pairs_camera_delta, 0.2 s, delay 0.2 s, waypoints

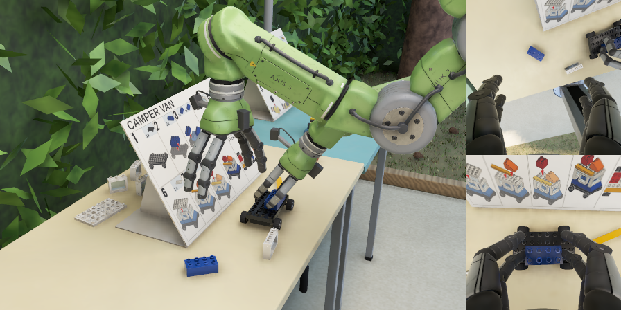R 87 85 1201, -53 66 53, 38 -37 85, 58, tips 18 -37 147, 18 37 147, -18 37 147, -18 -37 146. L -11 37 935, 0 91 40, 72 -28 63, 126, tips 18 74 147, 18 -74 147, -18 -74 147, -18 74 147. Base. Camera 629, 0 -92 -40

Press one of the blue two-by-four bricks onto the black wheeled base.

R: position x=-1 y=+2 z=+0 rotation rx=+0.0 ry=+0.4 rz=+0.3 grip=+1 thumb thumb_x=+0 thumb_y=+0 thumb_z=+0 index index_x=+0 index_y=+0 index_z=+0 middle middle_x=+0 middle_y=-18 middle_z=-3 ring ring_x=+0 ring_y=+17 ring_z=-4 | L: position x=+0 y=+0 z=+0 | base forward=+0 left=+0 turn_left=+0.0
